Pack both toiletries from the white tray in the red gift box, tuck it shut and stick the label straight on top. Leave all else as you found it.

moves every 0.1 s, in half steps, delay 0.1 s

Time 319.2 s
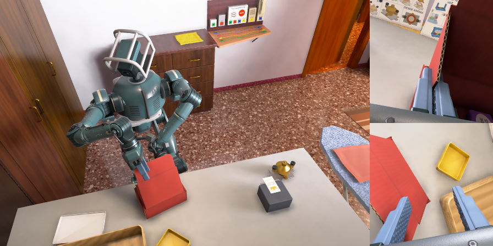C541 R455701405532589468518461410062e378687451 L480737424551510415414496448002e499683504

R497530530513482529500
R497538530513482529500
R500546527513484528503 L502504499
R501554518511488524500
R504558511512490519500
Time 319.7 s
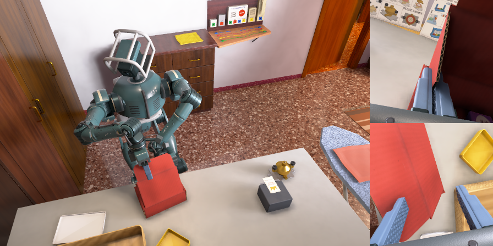C541 R454709412513597481539477411066e386687452 L480737424551509414414495449002e499683504

R504556501514494512500
R506550494515498508496
R508546491514500506500
R507542489512500507491
R507536489510500505500
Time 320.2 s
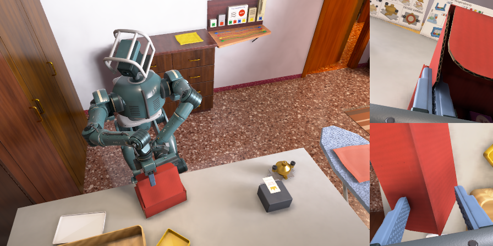C541 R455720412503600494544493411058e394691453 L480737424551509414414495449002e500683504

R509530487507500502489
R507526488504502501500
R508528485
R508526485
hold
